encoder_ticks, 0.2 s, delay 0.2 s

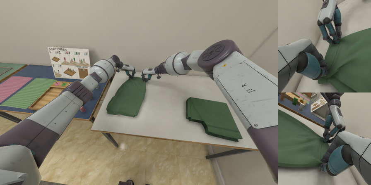R joints 112 8 -146 49 -151 -33 -104, 910 29 26, 9 22 -97, 36 90 24, 0, tips 20 42 154, 26 63 155, 6 63 155. L joints 81 21 -48 41 89 -60 -64, 944 167 25, 6 -12 -99, -46 87 -14, 0, tips 18 -54 152, 29 -62 155, 6 -63 154. Torso joints 482. Base. Camera 191 8 662, 65 7 -76, 11 -99 0
3325,2142,391,2608,330,1671,865,0,20,42,154,26,63,155,6,63,155,2972,2288,1502,2515,3065,1364,1319,0,18,-54,152,29,-62,155,6,-63,154,482,0,0,2048

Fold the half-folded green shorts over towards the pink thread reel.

3321,2141,391,2604,330,1668,866,0,25,73,143,29,43,146,7,52,149,2981,2279,1505,2487,3066,1362,1302,0,24,-78,143,29,-43,147,6,-57,151,481,0,0,2048
